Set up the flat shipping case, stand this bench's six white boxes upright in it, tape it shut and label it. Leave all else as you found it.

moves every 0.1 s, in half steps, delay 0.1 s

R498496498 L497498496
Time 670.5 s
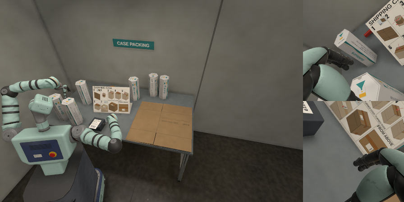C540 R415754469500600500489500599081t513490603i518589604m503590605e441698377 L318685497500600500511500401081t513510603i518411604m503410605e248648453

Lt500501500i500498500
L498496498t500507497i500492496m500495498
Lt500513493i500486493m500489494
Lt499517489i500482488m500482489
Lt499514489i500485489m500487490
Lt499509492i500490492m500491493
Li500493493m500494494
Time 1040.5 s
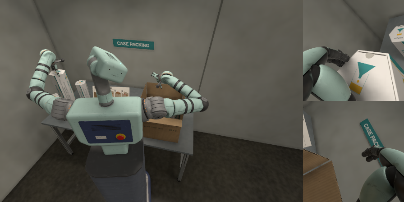C540 R511656498498591542448463577081t513469589i518610590m504611591e575642412 L312636507499600501562501422081t513520599i519408602m504408604e323628423

L588448480500530500500
L596456480500532498500
L600460479498534498500t498479506m500515502
L600460479498536498500
L600460479500536498500
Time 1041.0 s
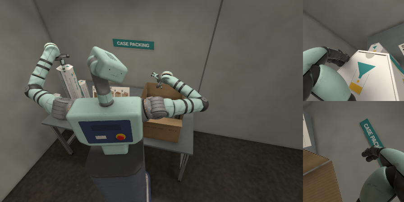C540 R511656498498591542448463577081t513469589i518610590m504611591e575642412 L336625502499600501536501407081t513520599i518408602m504409604e323623424

L602460479500536498500
L602460479500536498500e519484527
L602460479500536498500e524482532
L600460477500536498500t498479505i498521504e527480534
L602460479500536498500e531480537
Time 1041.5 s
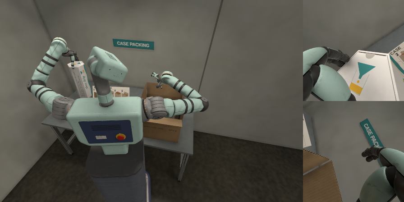C540 R511657498498591542448463577081t513469589i518610590m504611591e575642412 L363615497499600501503501400081t513521599i518409602m504409605e328618431

L602458479500534498500e536474538
L602462477498534498500e540474539
L600460477498536498500
L600460481500536498500
L594464491500528498500t498481505m501516501
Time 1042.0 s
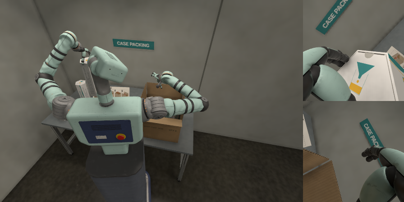C540 R511656498498591542448463577081t513469589i518610590m504611591e575642412 L391605492499600500470500404081t513519599i517408602m503409605e339610441

L583468507500516498500e563484543
L568478536500500498500e569486542
L554488563502484500500e570488538
L544492581502472500500e576492535
L534494583502468500500t497482505i500521505
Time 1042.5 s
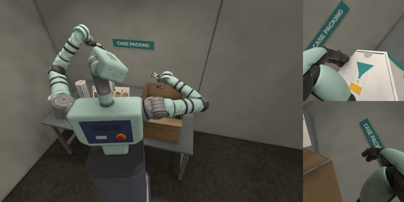C540 R511657498498591542448463577081t513469589i518610590m504611591e575642412 L410600502499600500469499405081t513520599i517408602m504409605e359604452

L519498549502478500500
L504496511
hold
hold
hold
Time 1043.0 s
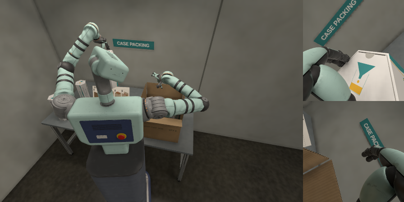C540 R511657498498591542448463577081t513469589i518610590m504611591e576642411 L414600512499600500481500402081t513520599i518408602m504409605e364603454

L500496498
L500496500
L498496500
hold
hold
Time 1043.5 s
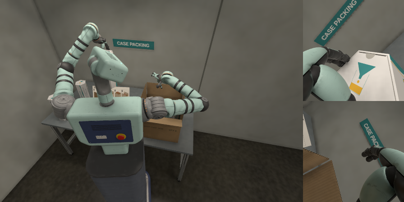C540 R511657498498591542448463577081t513469589i518610590m504611591e575642412 L414600512499600500481500402081t512520599i519408602m504409605e364604454

hold
Lt499482505m499516502 B499498497
B495491490
B490480479
B485470468
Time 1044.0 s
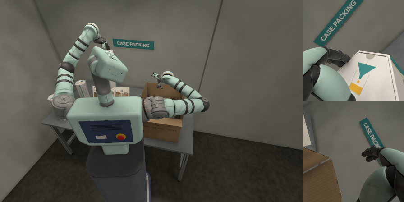C540 R514656496500591542449464578081t513469589i518610590m504611591e581642405 L417601512500600500479500402081t513520599i518408603m503409605e371604455

B481462458
L524490485 B476455450
B473449443
B471445439
B469443437
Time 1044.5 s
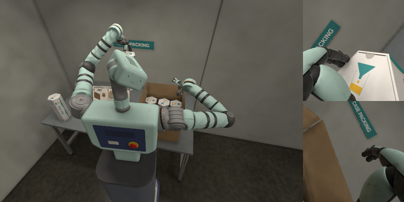C540 R561657468507591542465463586081t513469589i518610590m504611591e609642364 L469600501499600500461500408081t513520599i518408602m503409605e413604454

B469444437
B470446439
B472449443
B475454449
B480461457
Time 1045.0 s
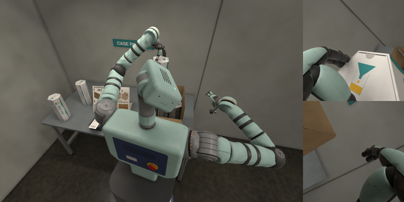C540 R608657422516590539485463592081t513469589i518610590m504611591e630642313 L525600476499600501441500419081t514520599i518408602m503409605e459604444

B485469466
B489479477
B494490489
hold
Lt496482505m501516501
